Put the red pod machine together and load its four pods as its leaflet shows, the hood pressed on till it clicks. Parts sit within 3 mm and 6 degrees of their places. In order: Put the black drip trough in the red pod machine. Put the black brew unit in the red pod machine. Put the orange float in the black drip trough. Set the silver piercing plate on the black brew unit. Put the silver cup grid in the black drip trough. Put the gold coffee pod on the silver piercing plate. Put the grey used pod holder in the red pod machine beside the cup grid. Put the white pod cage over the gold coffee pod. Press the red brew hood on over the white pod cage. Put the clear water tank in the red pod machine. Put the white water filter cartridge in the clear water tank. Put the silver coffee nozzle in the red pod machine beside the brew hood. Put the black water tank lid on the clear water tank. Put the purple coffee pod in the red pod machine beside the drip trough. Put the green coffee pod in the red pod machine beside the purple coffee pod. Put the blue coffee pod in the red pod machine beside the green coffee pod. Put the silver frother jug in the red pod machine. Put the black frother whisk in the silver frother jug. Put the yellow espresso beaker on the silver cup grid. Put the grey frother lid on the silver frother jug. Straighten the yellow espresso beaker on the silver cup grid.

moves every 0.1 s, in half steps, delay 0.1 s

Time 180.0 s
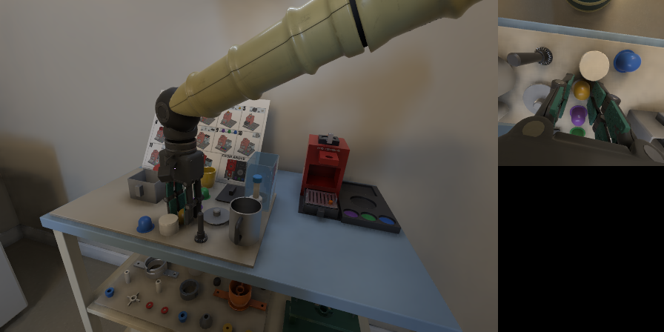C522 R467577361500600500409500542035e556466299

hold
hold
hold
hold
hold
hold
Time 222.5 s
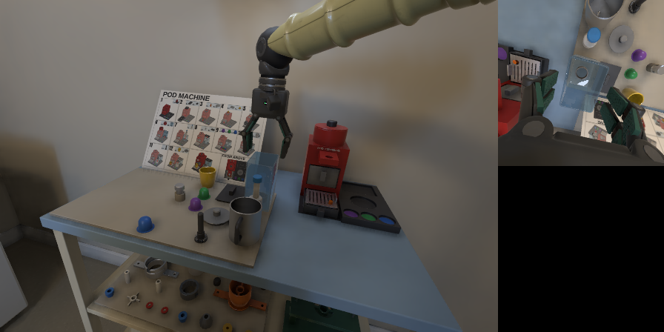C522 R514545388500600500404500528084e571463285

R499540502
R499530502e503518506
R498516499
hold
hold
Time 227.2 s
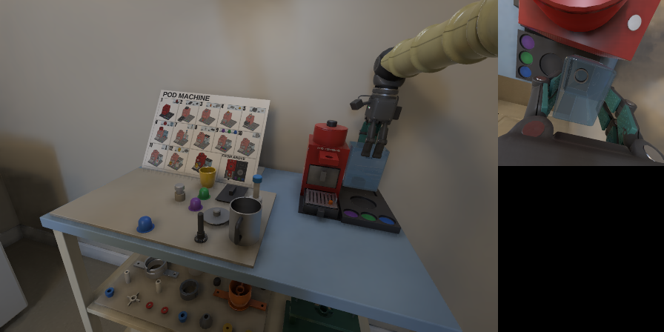C522 R594546411500600501525499597069e569478294

R500502500498500499500
R501508498496502498500
R498512499
R498512499
R500512500501500498500
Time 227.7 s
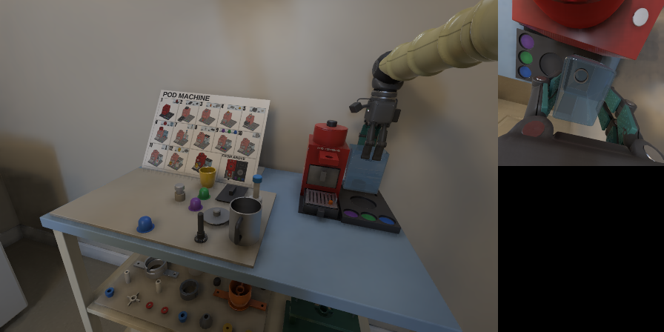C522 R594549411500600499526501597069e568479295

R500514500
R498510499
hold
hold
R498502499498500499510
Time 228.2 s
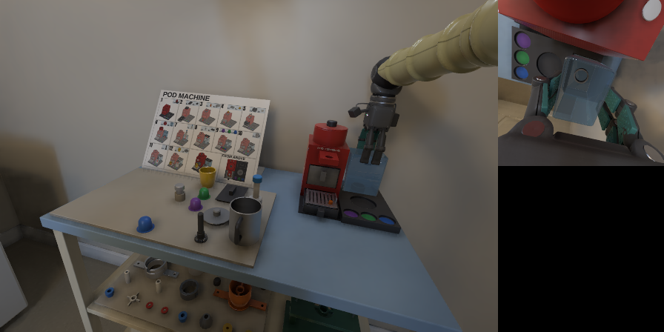C522 R594551411501600500526500597069e569480295

hold
hold
hold
hold
hold
R498480499
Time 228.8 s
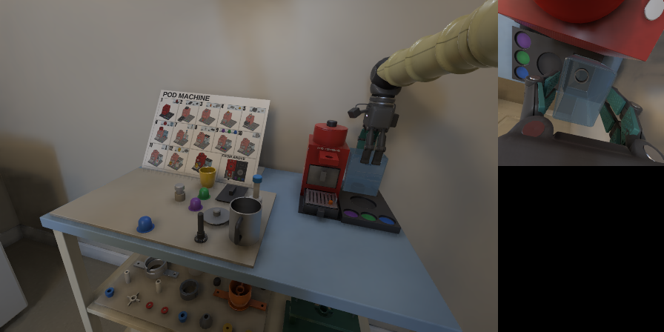C522 R594552411501600499526501597080e568480295

R496460498500500500497
R489442494502496501497
R480434491500494500493e505468482
R465428481500488500500
R451424473500482500492
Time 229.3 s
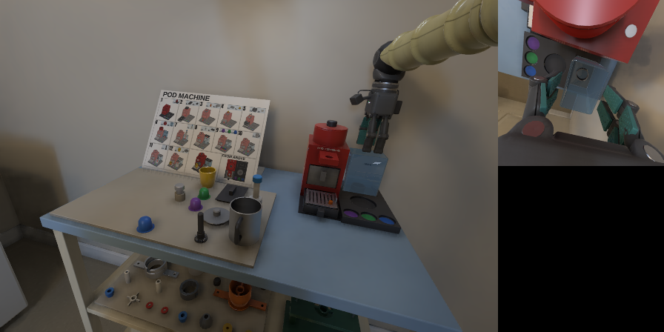C522 R592541410501600499524501597072e569474293

R440422467500480500500
R432428465500478500490
R425446463499474502500e514456458
R418466457499470502489e519468458
R413484454499468502500e519472461
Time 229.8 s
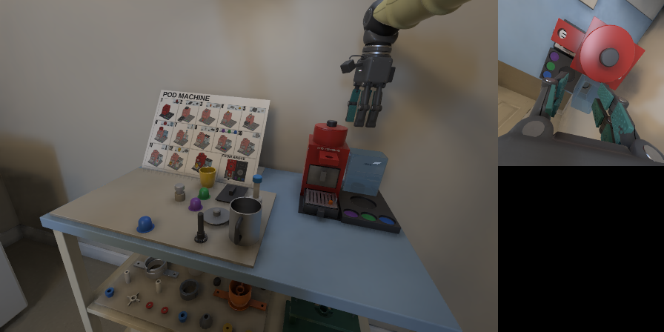C522 R575522401501600500503500600054e573459281

R410496453499468502492e517478466
R409512454499470502500e515486472
R410526455497470501500e514496478
R417536456497470501500
R417544456499470502500
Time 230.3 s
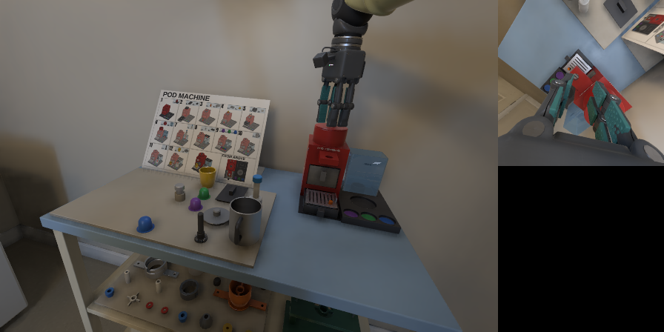C522 R551523389502600500474500597036e577453272

R417546456499472502500
R418546457499472502500e508510498
R418546459499470502500e506512501
R420546458499472502500e502510505
R418544457499472502500e498508508
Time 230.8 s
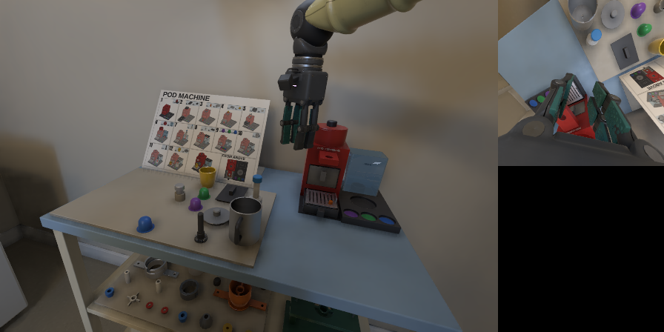C522 R529535377501600500448500586036e579454270

R420544458499472502500e495508513
R434536466499476502500
R452528476499482502500
R474516486
R491504495
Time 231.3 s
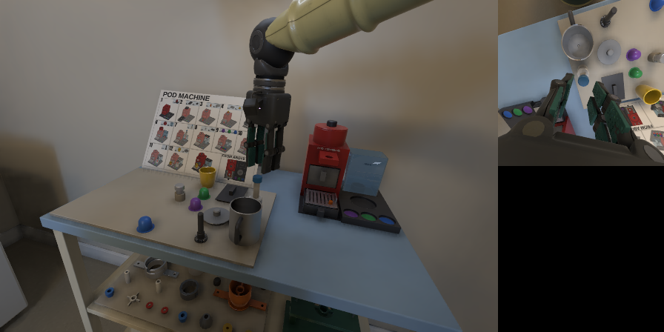C522 R510546367501600500430500571036e578455273

hold
hold
R500518500
R500532500499498502500
R501534498e505520507
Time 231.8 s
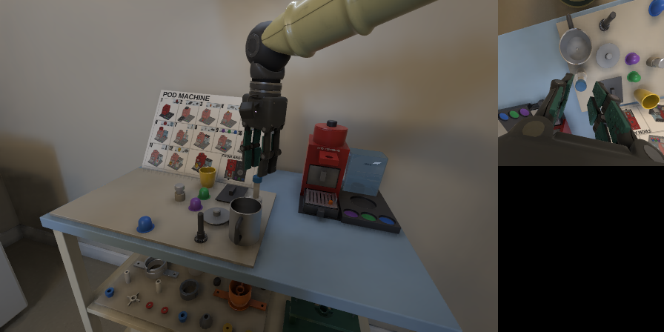C522 R509548366500600500429500571036e577455273

R501526498e504514505
R498514499e503508504
hold
hold
R500500500500500500472
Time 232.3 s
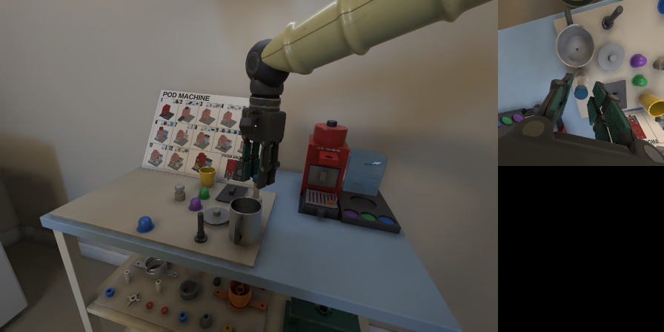C522 R509553366499600500429500570036e578458275

hold
hold
hold
hold
hold
R504480500
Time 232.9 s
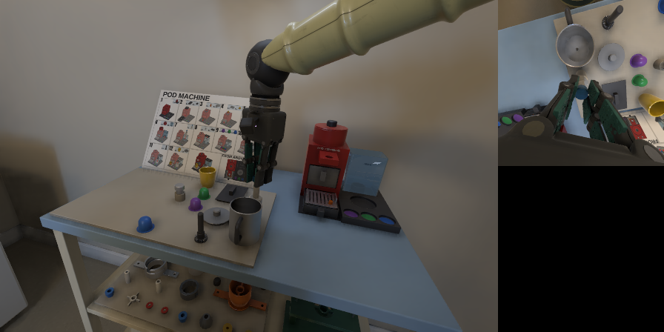C522 R509554366499600500429500570019e578458275

R512458502500498500500
R532442508500494500500e510488478
R552438513500492500500e517494473
R568434517500490500500e518494471
R572432519501488498500e514494474
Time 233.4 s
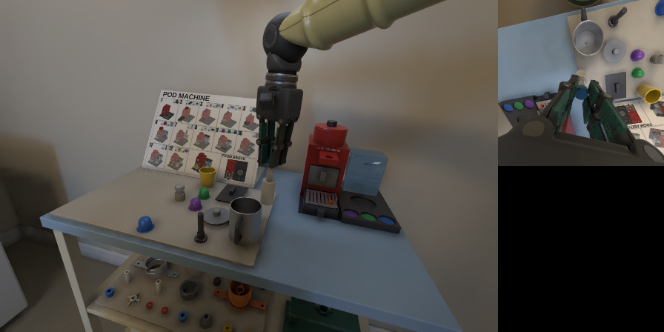C522 R518541368499600500426499567019e581456270

R571430521499488497500e513494477
R570428523498490499500e508492482
R570430523500490500500e505492487
R572432523501488498500e503494490
R574438527501488498500e500496496
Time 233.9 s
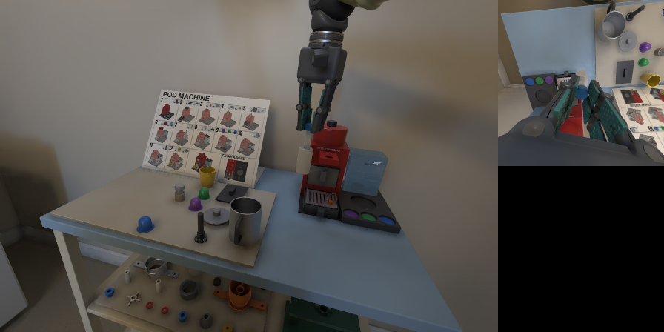C522 R539521375499600500419499558019e584454264

R578446532501486498500e496498503
R584462535501486498500e497504510
R588474539501486498500e495510518
R590482545501484498500e490514526
R588488548501484498500e485516535
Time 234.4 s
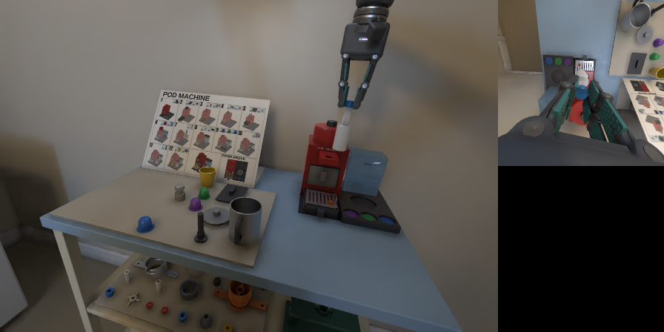C522 R562510384499600500411499546019e583455265

R584494555501484498500e478518545
R582502559501484498500e472524555
R576514565502486496500e464532565
R570526568502486496500e455538573
R558532569502486496500e447544580
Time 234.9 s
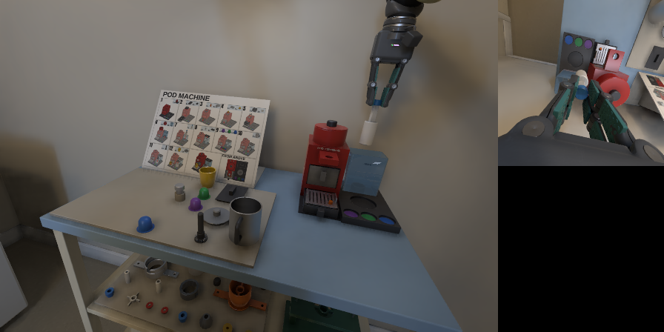C522 R585510400499600500406499533019e576462279

R544534561502488496500e445546579
R525544541502492496500e467542552
R511554522
R503564506
R499570502
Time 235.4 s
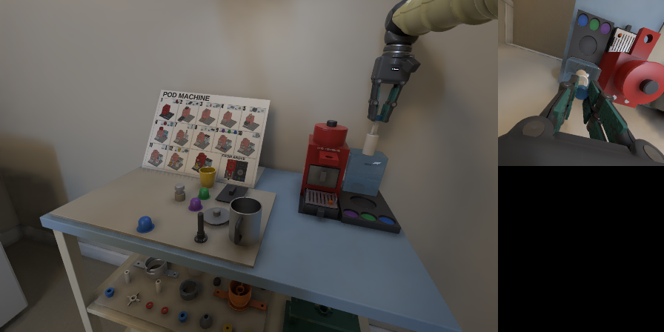C522 R594523412500600500403500525019e566473295

R499570502500500500500
R497570501
R497564501
R498554499e514526496
R498532499
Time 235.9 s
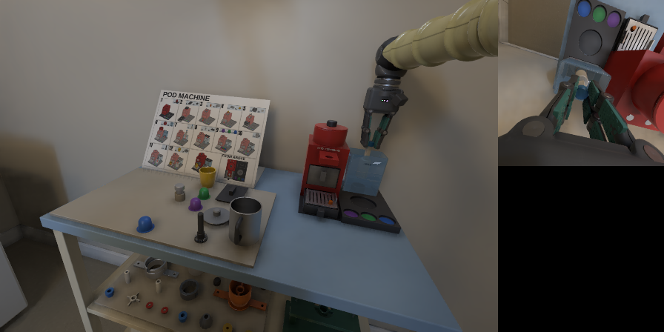C522 R594542412500600500403500525019e570480294

hold
hold
R498496499
hold
hold
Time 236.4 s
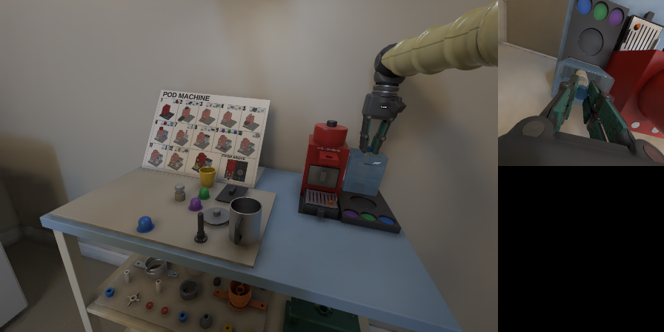C522 R594544412500600500403500525019e571482294

R498506499
R497514501497500501500
R497518501
R499516502
R501506498
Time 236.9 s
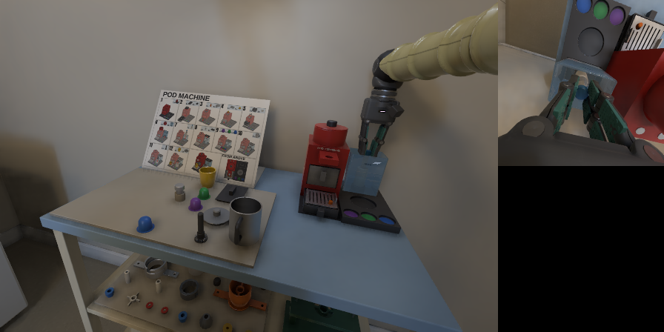C522 R594548412500600499403500525019e570484295

hold
hold
hold
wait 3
R497496501
hold
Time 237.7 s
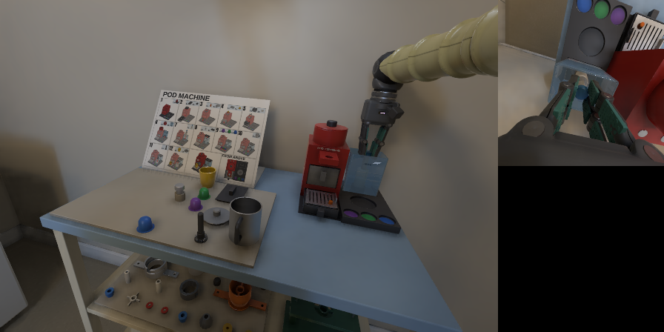C522 R594548412500600499403500525019e570484295

hold
hold
R498506499
R498512499
R498512499
R498510499
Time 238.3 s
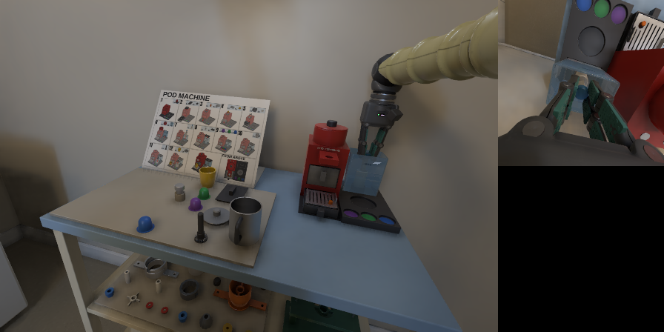C522 R594550412500600499403500525019e570485295

hold
hold
hold
R500500500500500500510
R500500500500500500507
hold
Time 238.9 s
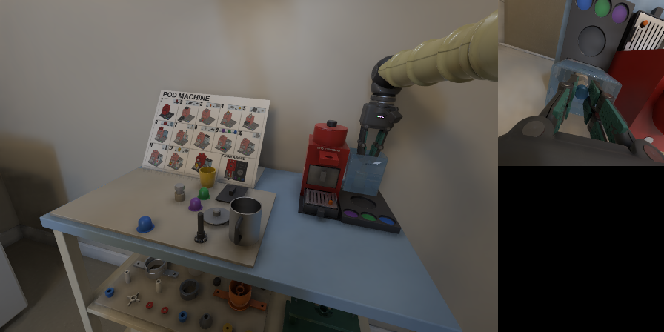C522 R594551412499600499403500525027e570485295

hold
hold
hold
R498478499
R496458498
R491442495
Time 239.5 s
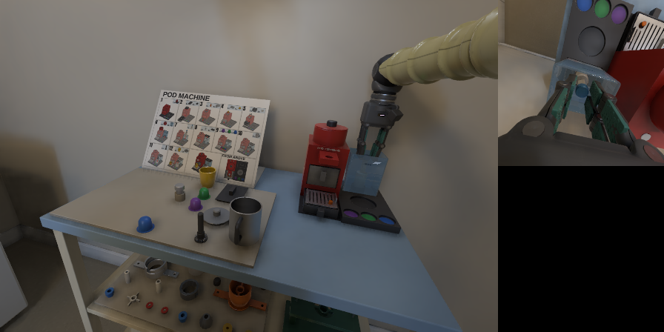C522 R594549412499600499403500525026e570485295

R484438491501500498503e506472489
R473428483e513460477
R459418475e515450469
R443416471
R431424471
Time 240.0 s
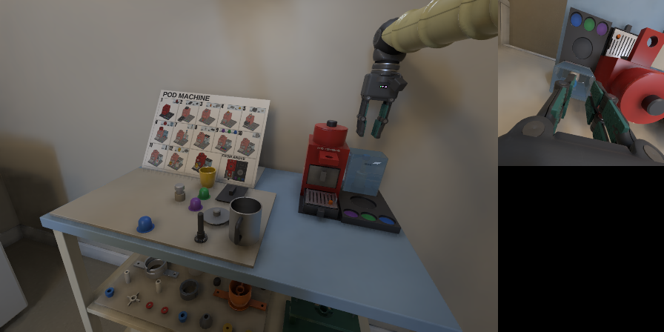C522 R587529408500600500403500525029e572474289

R418446471
R408466472497500501505e507468474
R403486474
R400502474499500502500
R397514475e501486489
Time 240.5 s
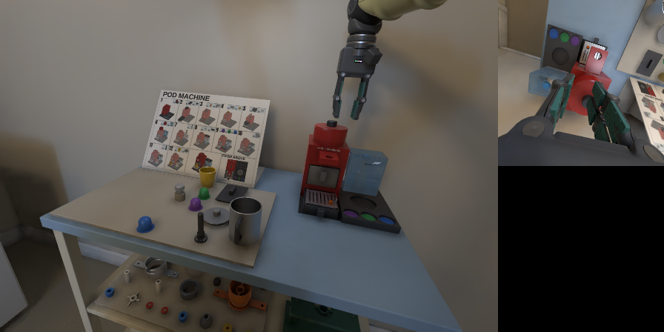C522 R563519400501600500403501525034e575462281

R398522478499500502504e498494499
R400530482e493496505
R401536484e491498509
R403540485e488500514
R406542485e486502517
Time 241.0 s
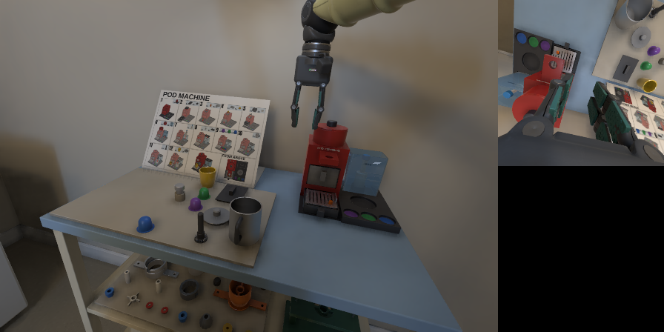C522 R536526394501600499403501526038e574460280

R406546485e482504520
R405546486502498501503e479502522
R405544486e475500525
R405542486499500502500e472504530
R405542486e468506533
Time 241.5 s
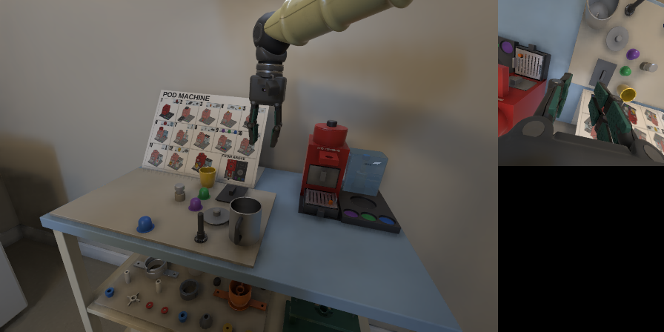C522 R510539390501600500403501525041e568459286

R407544487e466506534
R406542489e463506534
R406542489e460508535
R407544490e457510536
R407544490e456510535
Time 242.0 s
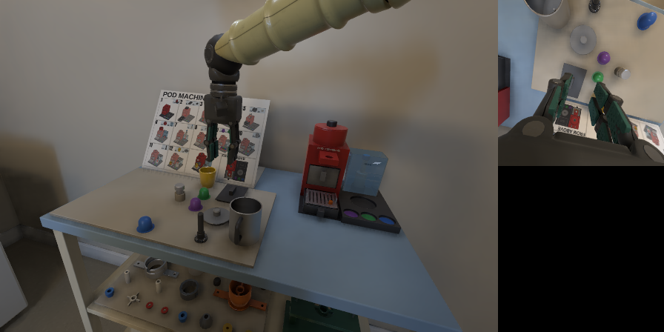C522 R484551387500600499403500525041e558461296

R406542489e450508536
R408542488e447510537
R425534491e456510530
R444526494502500501500e467510523
R470512497
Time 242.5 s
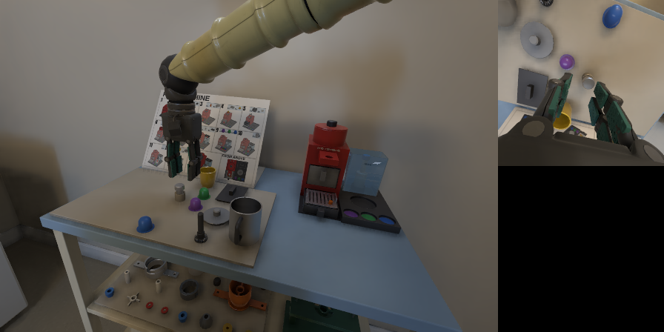C522 R460562384500600499403500525041e544463306

R490504497
hold
hold
hold
hold
hold
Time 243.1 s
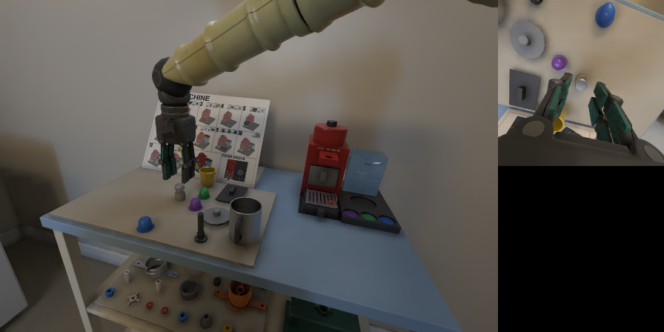C522 R458563384500600500403500525041e541464307

R500500500
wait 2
R500518500
R500534500
R500536500
R500526500501502498500e499514506
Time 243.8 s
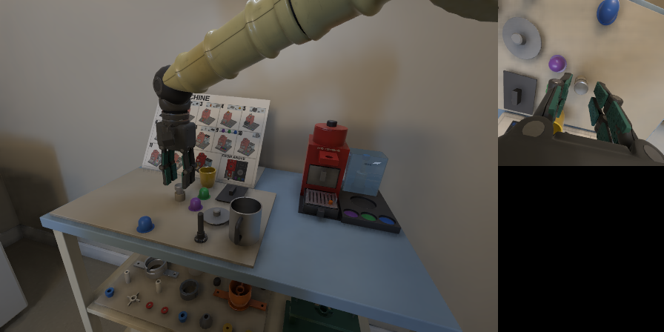C522 R458568384500600500403500525041e541466308

R498512499
R498504499500500500500
hold
R500500500500500500472
hold
hold
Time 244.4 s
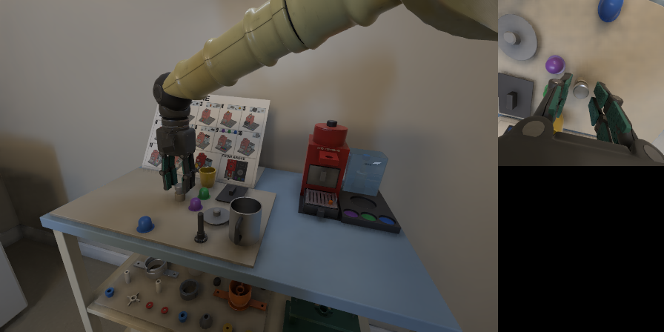C522 R458571384500600500403500526041e541468309

hold
hold
hold
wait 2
R501478498
R503456499
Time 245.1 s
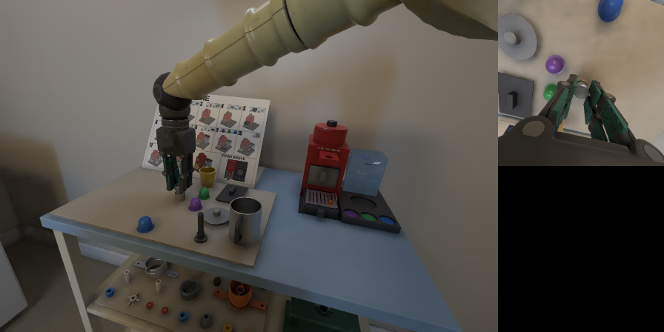C522 R458570384500600500403500526023e541468309

R519446499e517478482
R541450500e532484474
R569456504e546484466
R588460503e555488462
R593462501e559492459
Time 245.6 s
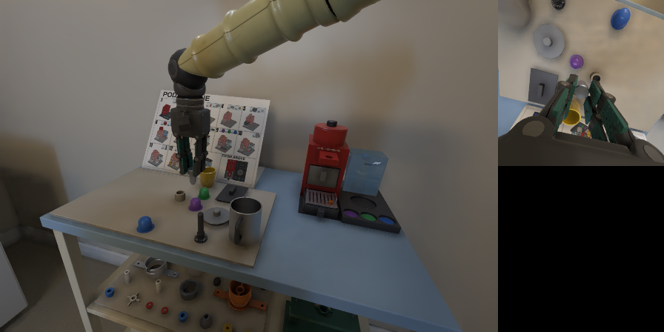C522 R470557384500600500403500526023e547462303

R595466502e555494457
R597466503e551494457
R597464503e548494458
R597464503e546496459
R597466503e543498460
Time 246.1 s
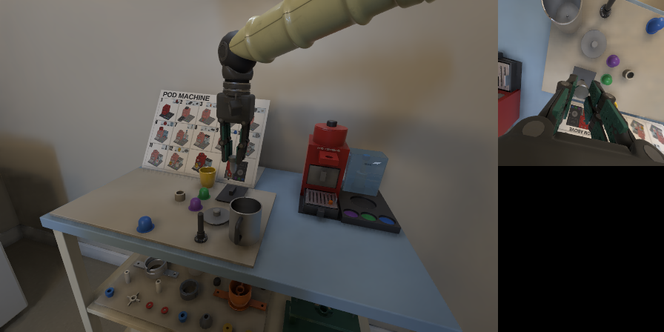C522 R497547385500600500403500526023e563460291

R597466503e540498460
R595464502e539500462
R595464502e535500465
R596464505e530500466
R595466502e527500467
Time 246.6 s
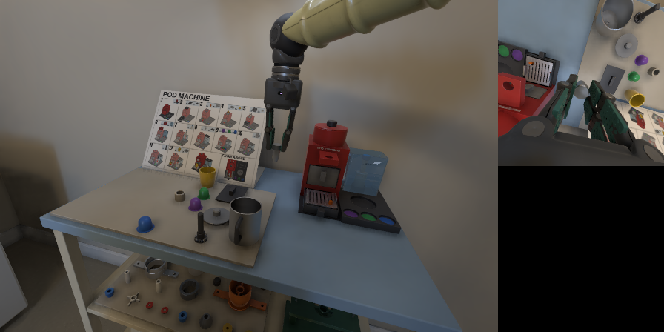C522 R524537386500600500403500526023e575460280

R595466502e526502469
R595470502e524504472
R592478503e522506476
R578494504e519512483
R560506503
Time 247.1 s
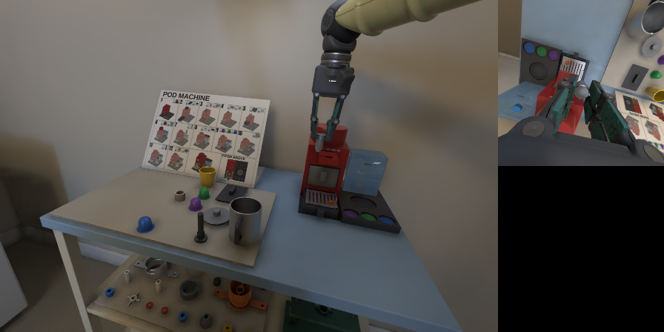C522 R550530387500600500403500526023e582462272

R531508501
hold
hold
hold
hold
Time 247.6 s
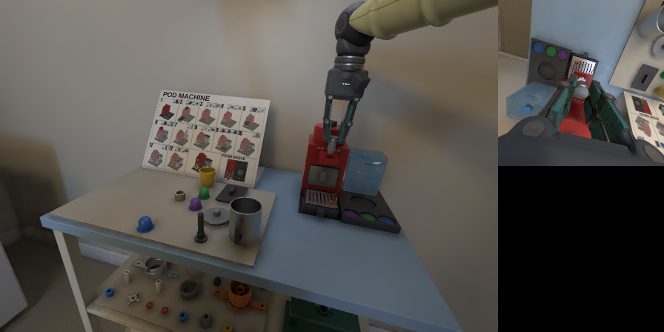C522 R556531387501600500403500526023e584463270

hold
R499508502500498500500
R499516502
R499522502
R498524499
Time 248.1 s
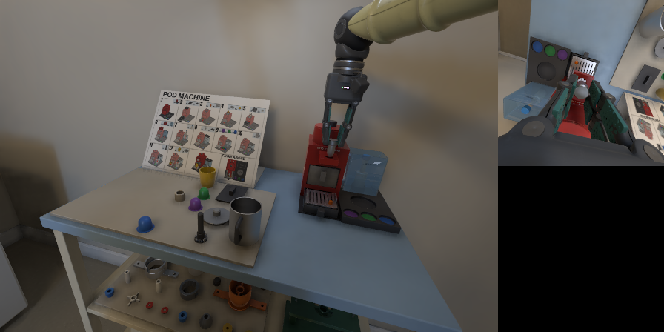C522 R556534387500600500403500525023e584464271

R498526499
R500528500
R499524502
R500518500
R500510500e505512498
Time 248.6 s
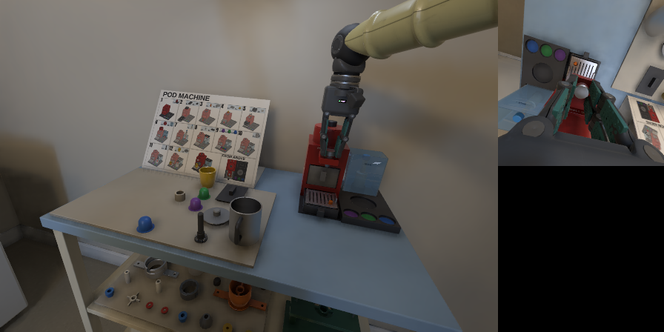C522 R556541387500600500403500525023e584466271

Re505510498
hold
hold
R499502502500500500510
R499502502500500500508
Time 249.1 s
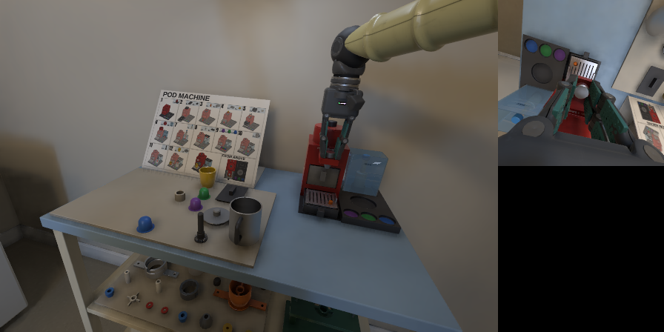C522 R556542387500600500403500525023e585467271

hold
R500498500
hold
hold
hold
R494480499
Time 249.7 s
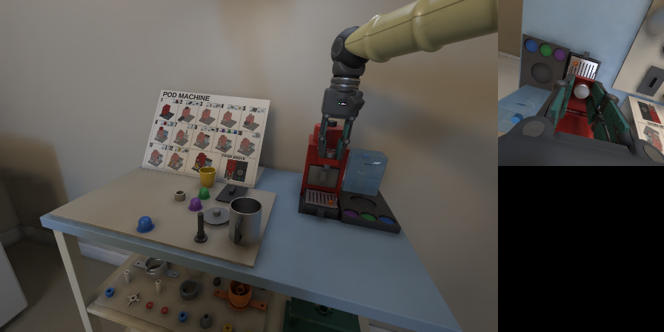C522 R556542387500600500403500525031e585467272

R487462499
R464462503
R440478506
R420504508e478494524
R410526510e475504532
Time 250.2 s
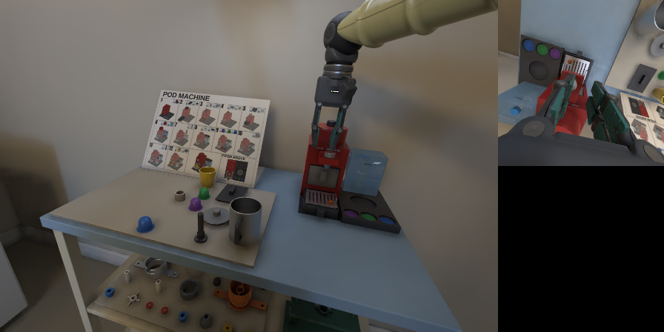C522 R549535388500600500403500525031e582463273

R408544509e473508537
R411552508e473510537
R413558509e470512538
R414558507e468514542
R414560507e466516541
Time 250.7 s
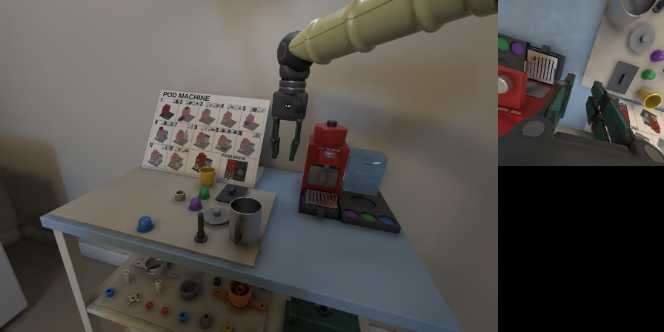C522 R524547390501600500403501525031e574465284

R416558508e462516543
R416560508e460518544
R417556509e461520542
R431548505e466520536
R450536504
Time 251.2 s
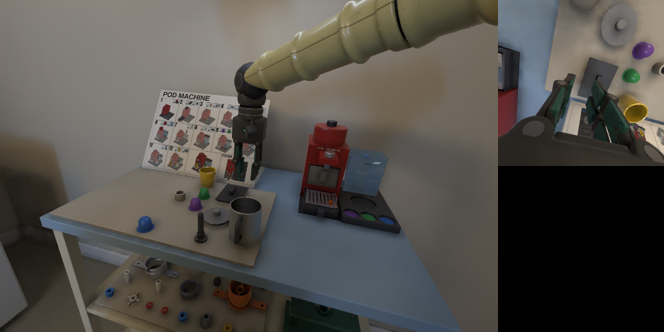C522 R501564393500600500403501525031e563470296

R474520502
hold
hold
R500498500
R498502499
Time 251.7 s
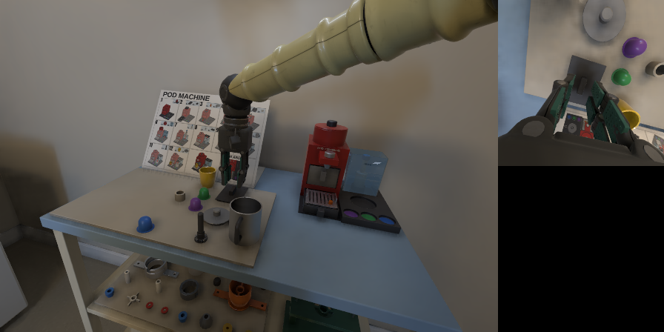C522 R494569393500600500403500525031e559472300

R497516501
R499532502502502501500
R499534502
R500526500e502518505
R498514499
